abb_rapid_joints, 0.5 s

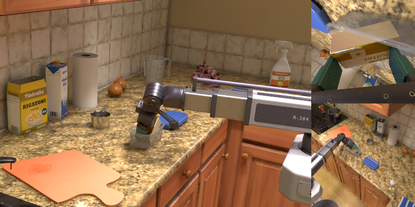R joints -13 87 71 -38 -77 11, 658 32 83, 36 -53 -77, 0 82 -57, 85. Torso joints 667. Base. Camera 17 1394 649, 39 -87 -31, -90 -43 7
MoveAbsJ [-13.3,86.7,70.8,-37.7,-76.5,11.0], vmax, fine, tool0;
g_MoveTo 85.3;
Set_torso [667.0];
Set_base [0.0,0.0,0.0];

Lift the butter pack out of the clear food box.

MoveAbsJ [-13.0,95.8,80.0,-39.6,-82.0,10.2], vmax, fine, tool0;
g_MoveTo 94.0;
Set_base [0.0,-0.1,0.0];
